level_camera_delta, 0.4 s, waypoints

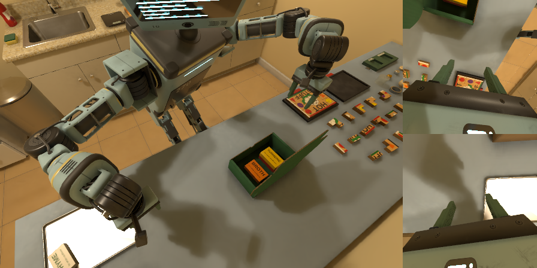R -179 597 115, 1 100 0, -76 1 -65, 70. L 371 513 516, -1 100 0, -56 -1 83, 70. Base. Camera 1584, -1 82 57, 100 2 0

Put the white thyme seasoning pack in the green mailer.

R357500442499491501500 L500500500 B500500500
